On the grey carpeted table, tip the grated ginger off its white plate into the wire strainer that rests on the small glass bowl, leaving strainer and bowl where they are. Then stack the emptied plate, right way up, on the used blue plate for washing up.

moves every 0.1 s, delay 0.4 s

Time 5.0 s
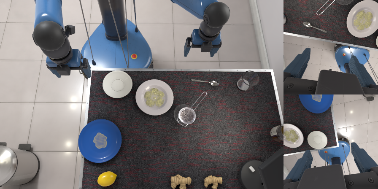C571 R437685332500600500400500501094e414650405 L554703362500600500400500501094e520669430

hold
R500501500 L500501500
R500506500e500506500 L500506500e500506500
R500513501e500514500 L500513500e500514500
R500518501e500519500 L500518500e500519500
R500522500e500521500 L500522500e500521501
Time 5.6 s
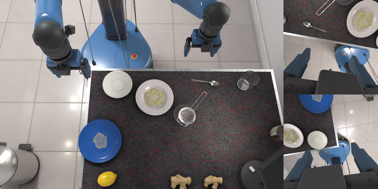C571 R437685332500600500400500501094e414650405 L554703362500600500400500501094e520669430

R500525499e500522501 L500525500e499522501
R500524500e500522501 L500524500e499521501
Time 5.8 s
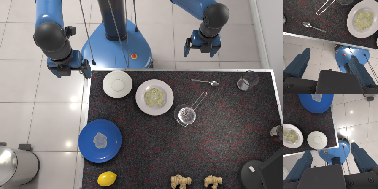C571 R437687332500600500400500501094e414651405 L554705362500600499400500501094e520670430

R500521500e500521500 L499521501e500520501
R500520500e500520500 L499520501e500520501
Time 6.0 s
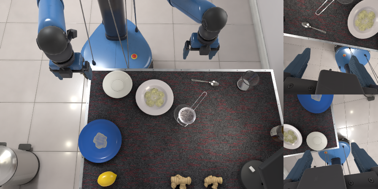C571 R437691333500600500400500501094e414656405 L554709362500600499400500501094e520674431

R500518500e500520500 L500518500e500520500
R500519501e500521500 L500520500e500520500
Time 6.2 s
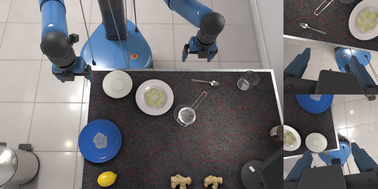C571 R437696332500600500400500501094e414660405 L554714362500600500400500501094e520679431

R500520500e500521500 L500520500e500520500
R500520500e500520500 L500519500e500520500
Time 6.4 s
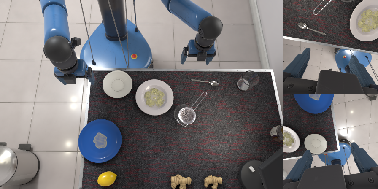C571 R437702332500600500400500501094e414665405 L554720362500600500400500501094e519684431

R499518500e500520500 L500518500e500520500
R499519500e500520500 L500520501e500520500
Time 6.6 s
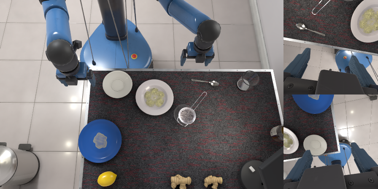C571 R437706332500600500400500501094e414670405 L554724362500600499400500501094e519689431

R500519500e500520500 L500519501e500520500
R500519501e500520500 L500519500e500520500
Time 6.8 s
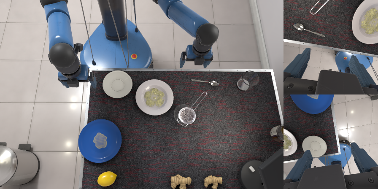C571 R438711332500600500400500501094e414674405 L554729362500600500400500501094e519693431

R500517501e500520500 L500517500e500520499
R500513500e501518499 L500513500e501519498
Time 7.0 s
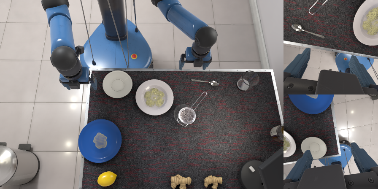C571 R437715332500600500400500501094e414679405 L554733362500600500400500501094e519698431

R500506500 L500506500
hold
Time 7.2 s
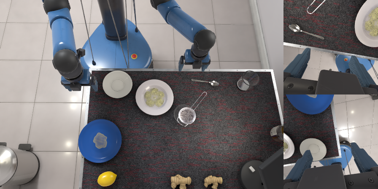C571 R437720332500600500400500501094e414683405 L554738362500600500400500501094e519702431

hold
R500501501
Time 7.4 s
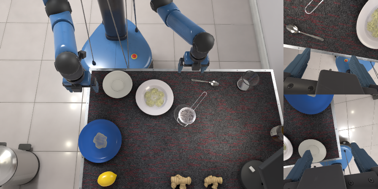C571 R437724332500600500400500501094e414688405 L554742362500600500400500501094e520707431

hold
hold
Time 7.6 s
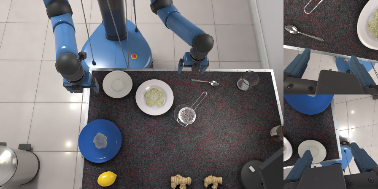C571 R437724332500600500400500501094e414690405 L554742362500600500400500501094e520710430

L499500499500499501500
L496500499499496502489
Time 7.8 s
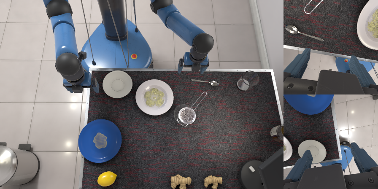C571 R437724332500600500400500501094e414690405 L554742362500600500400500501094e520709430

L490499496497492504500
L483498492496489507467
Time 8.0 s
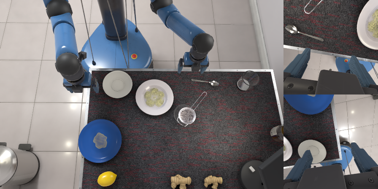C571 R437724332500600500400500501094e414690405 L554742362500600499400500501094e520709430

L476497488496486509500
L471498485496485509460
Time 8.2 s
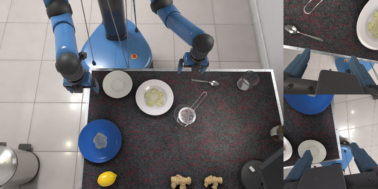C571 R437725332500600500400500501094e414690405 L554743362500600500400500500094e520709430

L469499483495485510465
L467499482495485510461
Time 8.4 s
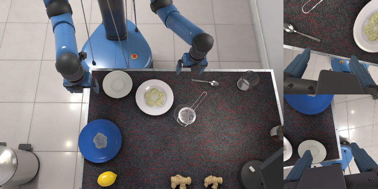C571 R437725332500600500400500501094e414690405 L552742361497600497400497494094e520709431

L467500481495484510500
L467501481495484510473
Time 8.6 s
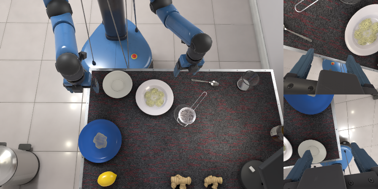C571 R437724332500600500400500501094e414690405 L545742358489599493403488481071e519709431

L469503481495485509500
L470505481495485509489
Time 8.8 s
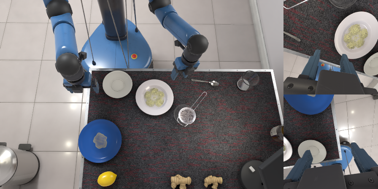C571 R437725332500600500400500501094e414690405 L540742355484598489405482473049e518710431

L472508481495484510500
L475510481495484510500
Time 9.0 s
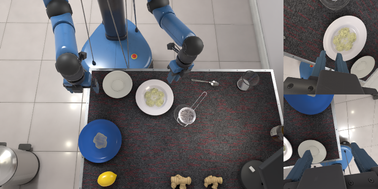C571 R437725332500600500400500501094e414690405 L530742350478596481413472460018e516710431

L478512483495485510500
L482514484495485509500
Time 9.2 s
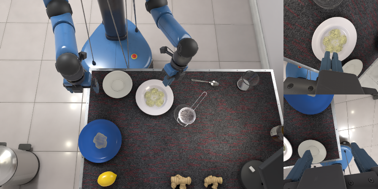C571 R437725332500600500400500501094e414690405 L523742345474593475420465451000e514711432

L487513487496488507500
L492509492497492505500
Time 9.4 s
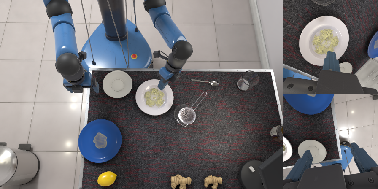C571 R437725332500600500400500501094e414690405 L518744342471591470427459445000e512712433

L497505496498496502500
hold
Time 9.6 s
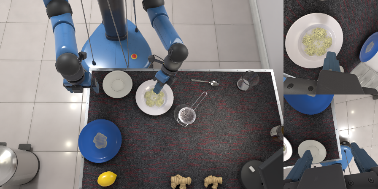C571 R437725332500600500400500501094e414690405 L512747337467587462440450437000e511712435

L500500500
hold
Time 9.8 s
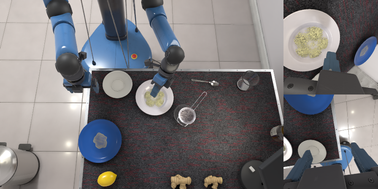C571 R437725332500600500400500501094e414690405 L510750334467584457448446434000e510713436

hold
L498503497
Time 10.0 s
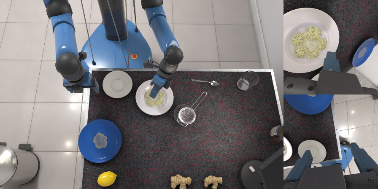C571 R437725332500600500400500501094e414690405 L509751334467583456450444433000e509713437

L494507493499500501500
L491513489
L489520486
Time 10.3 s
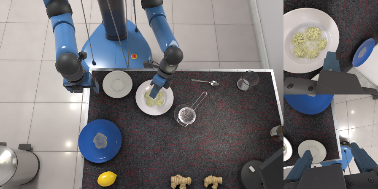C571 R437725332500600500400500501094e414690405 L509751334467583455450444433000e509713437

L491523487
L493523491
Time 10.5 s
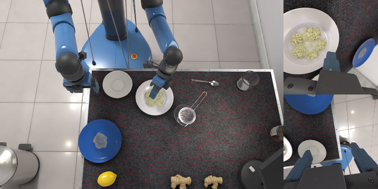C571 R437725332500600500400500501094e414690405 L509752333467583455450444434000e509713436

L496519496
L499512499
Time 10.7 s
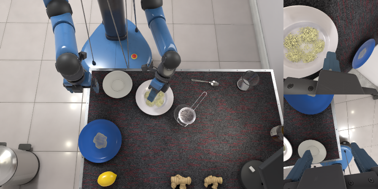C571 R437725332500600500400500501094e414690405 L506756330466582455451443434000e509713435

L501507501
L502504502
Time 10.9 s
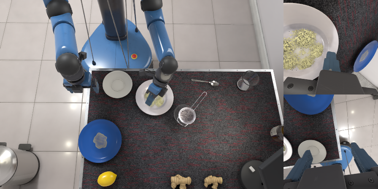C571 R437725332500600500400500501094e414690405 L505760328466583455451444434000e508712433

L503502504
L505501506
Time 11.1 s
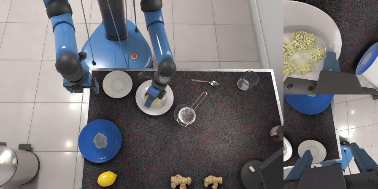C571 R437725332500600500400500501094e414690405 L504765326466583455451444434000e508711432

L506500509
L507500511
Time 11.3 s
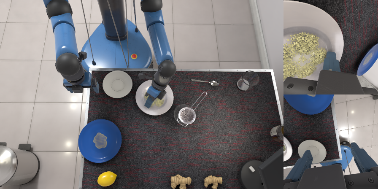C571 R437725332500600500400500501094e414690405 L504766327466582455451443434000e508711431

L507499510
L506499508
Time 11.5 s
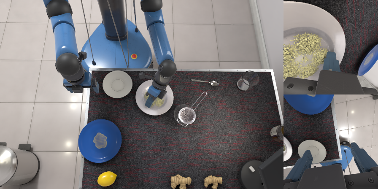C571 R437725332500600500400500501094e414690405 L505767328466582455451443434000e508712432

L504495506499500501500
L503488505497500502500
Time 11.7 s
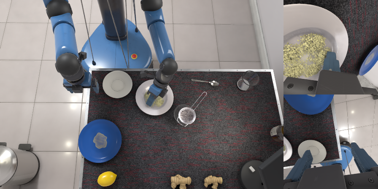C571 R437725332500600500400500501094e414690405 L506767329466583455451443434000e509712434

L507482509493501505500
L512479517489502509510
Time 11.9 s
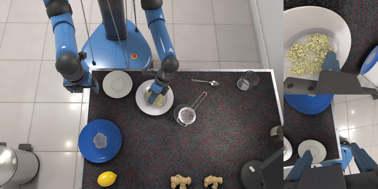C571 R437725332500600500400500501094e414690405 L508766332466582455451443434000e509713436

L518481524487502510508
L523485529486502511524
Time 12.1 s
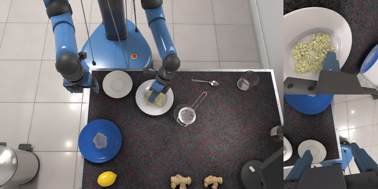C571 R437725332500600500400500501094e414690405 L508765333465581454451442435000e509713437

L525489531486502511500
L526492531486502511520
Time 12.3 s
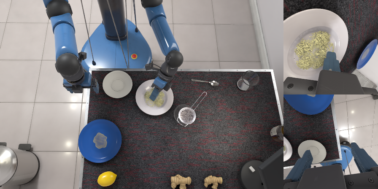C571 R437725332500600500400500501094e414690405 L510761335461577449454436439000e509715441

L526497530487502511500
L525504529487502511500
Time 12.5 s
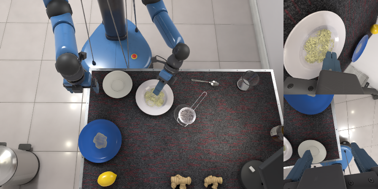C571 R437725332500600500400500501094e414690405 L515757341455568442458426447007e509716447

L521508524489501509500
L515510516493501506500
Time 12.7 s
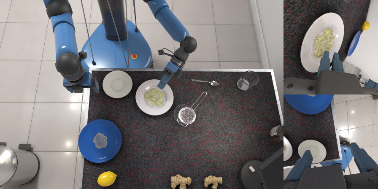C571 R437725333500600500400500501094e414690405 L521754348448557436464418456010e509717453

L508507508496501504500
L503503503
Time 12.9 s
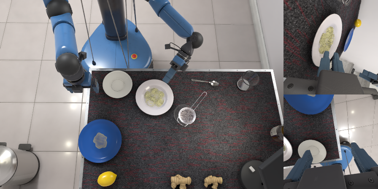C571 R437725332500600500400500501094e414690405 L527754355443546432471411465006e509718456

hold
hold
